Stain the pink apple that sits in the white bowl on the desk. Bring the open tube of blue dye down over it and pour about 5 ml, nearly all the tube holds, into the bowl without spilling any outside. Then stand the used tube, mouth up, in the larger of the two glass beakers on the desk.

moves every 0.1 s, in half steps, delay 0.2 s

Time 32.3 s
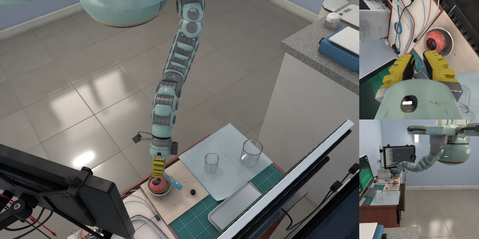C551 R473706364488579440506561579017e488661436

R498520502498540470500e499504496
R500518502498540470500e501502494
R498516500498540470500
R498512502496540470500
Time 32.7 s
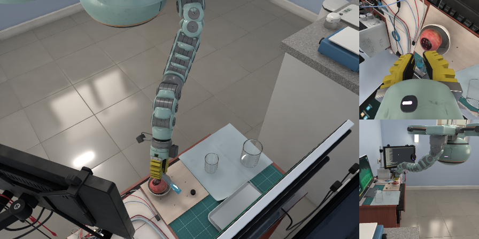C551 R473710365488580442535558573017e488661435

R500510502496540472500
R502506502497536476500
R502500500498532478500
R500500500498526480500
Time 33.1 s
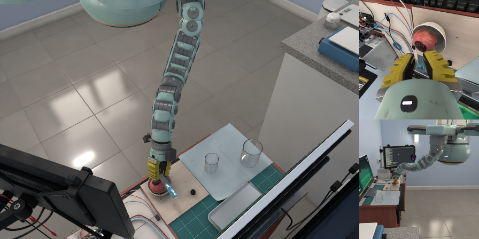C551 R473713365489582443565549558017e489661434

R500502502496522482500
R500502502497520484500
R500500500497520486500
R500500500498518488500
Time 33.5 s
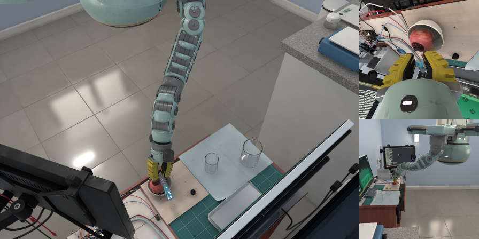C551 R473713365489582444582540542017e489659433

R502500500496516491500
R500500500496514491500
R502500500496512491500
R500500500496510493500
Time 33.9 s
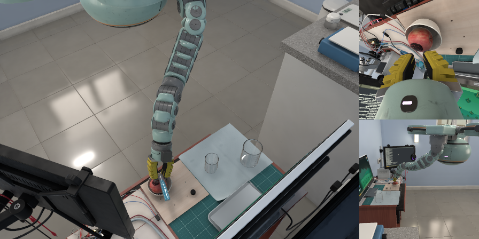C551 R473713365489582443589533530017e490659433

R500500500495510495500
R498500500493508495500
R500500500493506495500
R500500500493506497500
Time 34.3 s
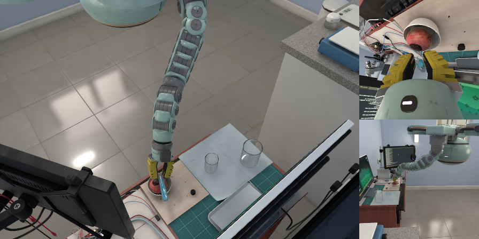C551 R473713365489581442593529522017e490659434

R502500500491506498500
R502500500491504498500
R500502500492502500500
R500500500492502502500
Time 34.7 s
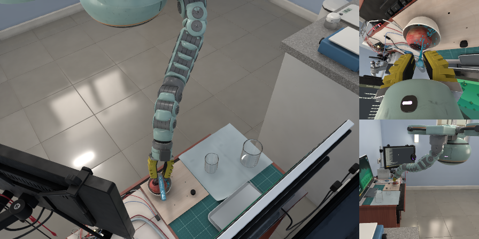C551 R474713365488578438595528516017e490662436

R500500500492500502500
R500500500490500500500
R498500498490500500500
R500500500488500502500
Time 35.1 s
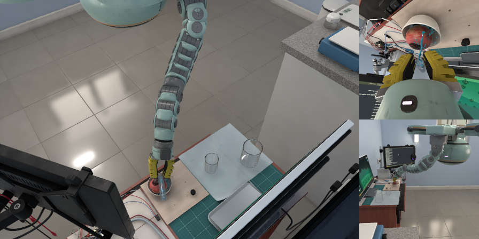C551 R474713365487574434595529514017e490664439

R500500500488500502500
R500502502488500502500
R500500500488500502500
hold
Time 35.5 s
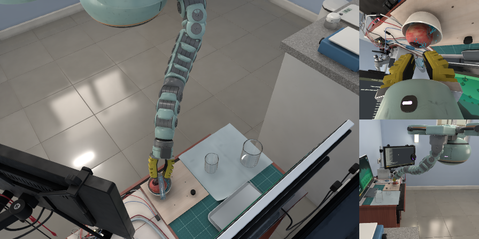C551 R474713365486569429594531511017e489667442

hold
hold
hold
hold
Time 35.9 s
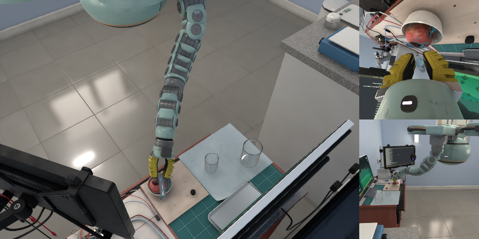C551 R474713365485565425594532510017e489669444

hold
hold
hold
hold
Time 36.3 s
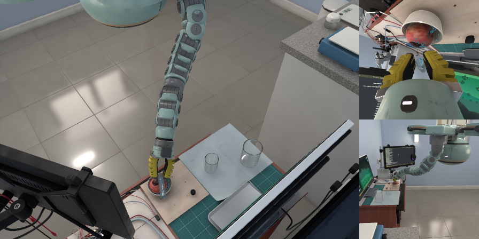C551 R474713365485565425594532510017e489669444

hold
hold
R500496500501498504500
R500490498500494508500
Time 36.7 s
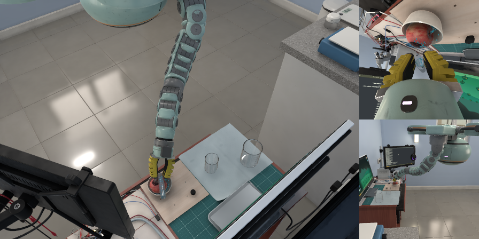C551 R474713365485565425594532510017e489669444

R500482498499488516500
R500476500501482524500
R502468502502474532500
R507464503503468536500
